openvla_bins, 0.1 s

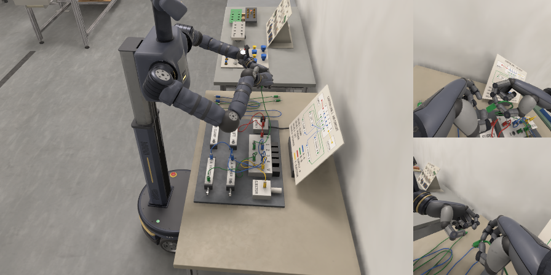R 298 -276 1859, 7 38 92, 89 -44 11, 0, tips 18 37 105, 19 56 107, 7 45 64, -10 42 56, -22 42 51. L 299 -299 1888, -6 88 -48, -100 -3 8, 13, tips 17 -28 106, 18 -67 108, 6 -44 74, -10 -41 65, -22 -40 59. Base. Camera 1250, -4 -75 -66

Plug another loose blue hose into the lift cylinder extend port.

125 134 122 127 128 128 0 128 128 128 128 128 128 128 128 128 128 128 128 128 128 128 121 133 141 125 111 118 35 128 128 128 128 128 128 128 128 128 128 128 128 128 128 128 128 128 128
